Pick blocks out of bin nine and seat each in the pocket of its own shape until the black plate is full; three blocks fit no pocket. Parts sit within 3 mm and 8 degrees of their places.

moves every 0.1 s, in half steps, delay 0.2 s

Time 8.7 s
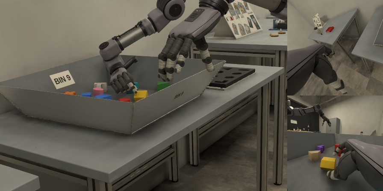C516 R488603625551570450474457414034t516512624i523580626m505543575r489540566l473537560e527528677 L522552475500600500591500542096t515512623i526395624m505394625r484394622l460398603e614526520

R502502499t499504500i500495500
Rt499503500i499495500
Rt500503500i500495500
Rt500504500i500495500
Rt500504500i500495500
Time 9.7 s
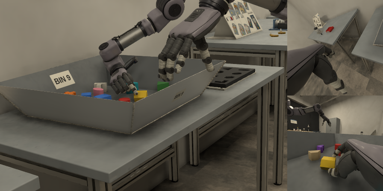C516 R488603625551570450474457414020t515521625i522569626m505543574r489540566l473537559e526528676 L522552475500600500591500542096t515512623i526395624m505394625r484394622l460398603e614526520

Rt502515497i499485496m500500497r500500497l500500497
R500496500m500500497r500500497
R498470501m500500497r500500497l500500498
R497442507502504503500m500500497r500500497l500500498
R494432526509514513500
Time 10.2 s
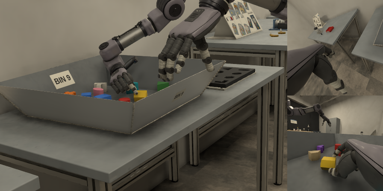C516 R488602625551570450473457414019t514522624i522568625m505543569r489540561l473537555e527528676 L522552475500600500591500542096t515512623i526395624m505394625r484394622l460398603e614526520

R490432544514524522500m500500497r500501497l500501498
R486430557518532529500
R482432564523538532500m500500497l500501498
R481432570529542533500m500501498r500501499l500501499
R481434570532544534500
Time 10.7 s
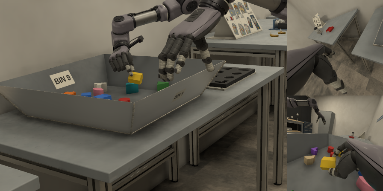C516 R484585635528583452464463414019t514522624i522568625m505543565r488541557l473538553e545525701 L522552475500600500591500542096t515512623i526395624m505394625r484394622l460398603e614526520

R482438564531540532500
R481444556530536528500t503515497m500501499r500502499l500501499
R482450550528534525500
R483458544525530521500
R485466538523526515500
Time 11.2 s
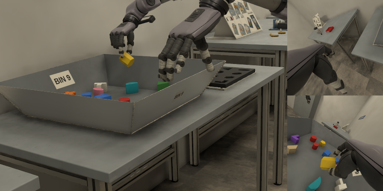C516 R478569653490596476443474422020t514522624i522568625m505545563r488543556l472540551e558504727 L522552475500600500591500542096t515512623i526395624m505394625r484394622l460398603e614526520

R489478525515518511500
hold
hold
R497502502
hold
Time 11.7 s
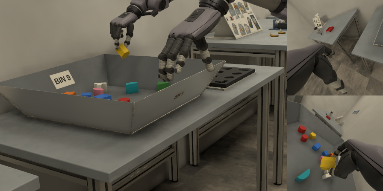C516 R475563660478597491434478428020t514522624i522568625m505545563r488544555l472540551e563501730 L522552475500600500591500542096t515512623i526395624m505394625r484394622l460398603e614526520

B498503498
B494511493
B489521487
B484530481
B480539476
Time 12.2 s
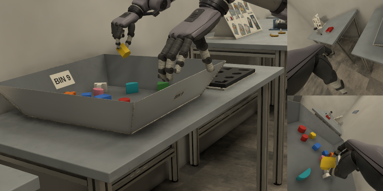C516 R479563660478597491433478429020t514522624i522568625m505545563r488544555l472540551e569501728 L523552474500600500591500540096t515512623i526395624m505394625r484394622l460398603e616526517

B477546472
B474551468
B472555465
B471559464
B471560463
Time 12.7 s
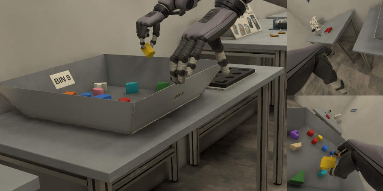C516 R504563655477597493426478436020t514522624i522568625m505545563r488544555l472540551e596501716 L529552465500600500595500531096t515512623i526395624m505394625r484394622l460398603e625526501

B470561462
B471558464
B472556465
B475550469
B477545472
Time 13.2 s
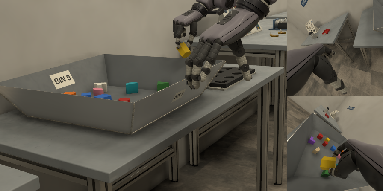C516 R537563643476597497418478447020t514522624i522568625m505545563r488544555l472540551e637501691 L537552452500600500598500518096t515512623i526395624m505394625r484394622l460398603e636526474

B481537477
B485529481
B491519488
B495509494
hold
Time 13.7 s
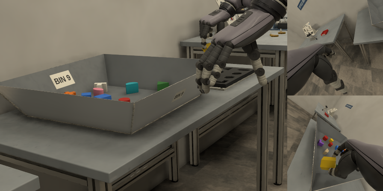C516 R558563633476597499414478455020t514522624i522568625m505545563r488544555l472540551e664501670 L540552443500600500600500509096t515512623i526395624m505394625r484394622l460398603e641526455

Rt504516497
hold
hold
hold
hold
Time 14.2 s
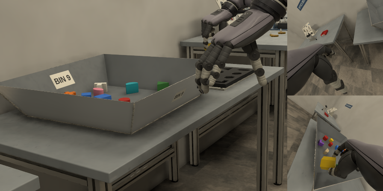C516 R559563633476597499413478455020t516522625i522568626m505545563r488544555l472540551e666501668 L540552443500600500600500509096t515512623i526395624m505394625r484394622l460398603e642526453

hold
R501498502
R509488516507504503500
R518478529515506507500
R523476535519508509500
R526486536520508508500
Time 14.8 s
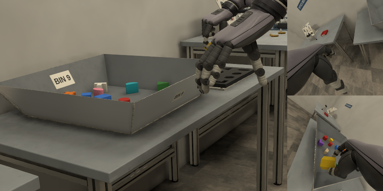C516 R560562634475597501413478456020t516522625i522568626m505545563r488544555l472540551e666498670 L540552442500600500600500509096t515512623i526395624m505394625r484394622l460398603e642526453

R527502537521508509500e469422549
R528510539521508509500t502515496e463428541
R529512541521506509500e471448528
R529512541523508508500e495472511
R542518561534512513500e533502491
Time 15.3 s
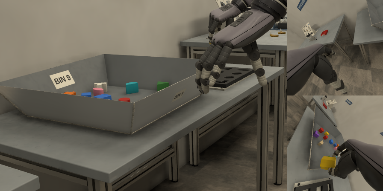C516 R566559645469592522411480458020t516522625i522568626m505545563r488544555l472540551e661478682 L540552443500600500600500509096t515512623i526395624m505394625r484394622l460398603e642526453

R556526585547518518500e570528467
R566540598554520518500
R564556597553520516500
R546582571541514512500
R529608543526510506500
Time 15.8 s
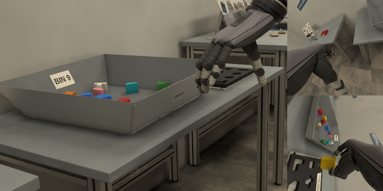C516 R580566668462570560409482464020t515522624i522568626m505545563r488544555l472540551e676485673 L540552443500600500600500509096t515512623i526395624m505394625r484394622l460398603e642526453

R513606518511506502500
R505592506504502499500
R501554502
R500520500
hold
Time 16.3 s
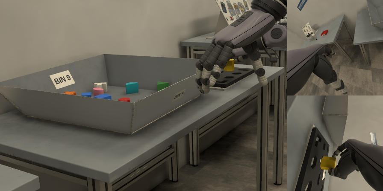C516 R586589676464557574407484467020t515522624i522568626m505545563r488544555l472540551e679505657 L540552442500600500600500509096t515512623i526395624m505394625r484394622l460398603e642526453

hold
hold
hold
R501500502
R500498503
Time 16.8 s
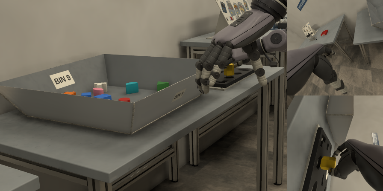C516 R586592676464557574407484467020t515522624i522568626m505545563r488544555l472540551e678506656 L540552443500600500600500509096t515512623i526395624m505394625r484394622l460398603e642526453

hold
hold
hold
R500504500501498502500
R500508500502498503500
R502508499502498503500
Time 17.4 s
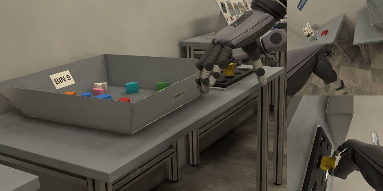C516 R585591677464557574407484467020t515522624i522568626m505545563r488544555l472540551e678506656 L540552442500600500600500509096t515512623i526395624m505394625r484394622l460398603e642526453

R502508499502498503500t501515497
R501514502
R500520500
R500522500
R500522500
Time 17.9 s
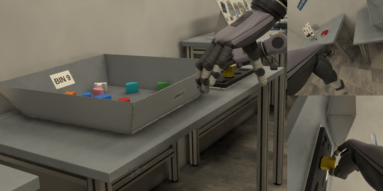C516 R586595677461555574408483465020t514522624i522568626m505545563r488544555l472540551e676509654 L540552443500600500600500509096t515512623i526395624m505394625r484394622l460398603e642526453

R500514500
hold
hold
hold
Rt502508499i500493498
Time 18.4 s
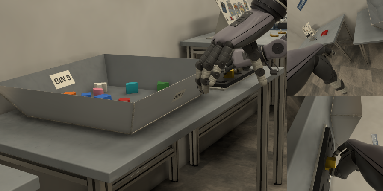C516 R586598677461555574408483465019t514522624i522568626m505545563r488544555l472540551e675511652 L540552443500600500600500509096t515512623i526395624m505394625r484394622l460398603e642526453

R500502500t499500500i500499500
Rt500499500i500501500
hold
Rt501500500i500501500
Rt500499500i500501500
Rt500495500i500505500m500500501
Rt501492500i501509500m500499505r500498504l500499504
Rt501490500i501511500m500498507r500497506
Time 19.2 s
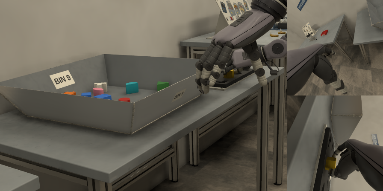C516 R586599677461555574408483465023t514520624i523570626m505545563r488544555l472540551e675511652 L540552443500600500600500509096t515512623i526395624m505394625r484394622l460398603e642526453

R500494500t501490500i501511500m500498508r500499506l500499504
R500464500t501492500i501509500m500500506r500499506l500499504
R499428498t500496500m500501504r500499505l500499504
R486404483496496498500l500499503
R468398462491492494500m500500501
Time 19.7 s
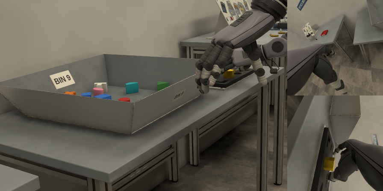C516 R586595676461555574408483465042t515507624i524585626m505543572r489541562l473538556e676509654 L540552442500600500600500509096t515512623i526395624m505394625r484394622l460398603e642526453

R446414435483488490500l500500501
R434440419479486488500
R436462421482486488500
R447480432485488489500
R454488442486490491500
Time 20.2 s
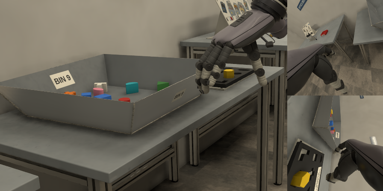C516 R575573664460566564410485459045t515505624i524587626m505543574r489540566l473538559e679498663 L540552443500600500600500509096t515512623i526395624m505394625r484394622l460398603e642526453

R453490445486490491500
R453492445486490491500
R455496444486488491500
R454500442486488488500
R441502429484486484500
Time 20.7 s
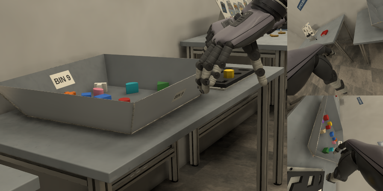C516 R562570647462578550413487453045t515505624i524588626m505543574r489540566l473538559e678514646 L540552442500600500600500509096t515512623i526395624m505394625r484394622l460398603e642526453

R426504410479484481500
R419506401476482478500
R416508400478480476500
R416510400478480476500
R418512403480482475500
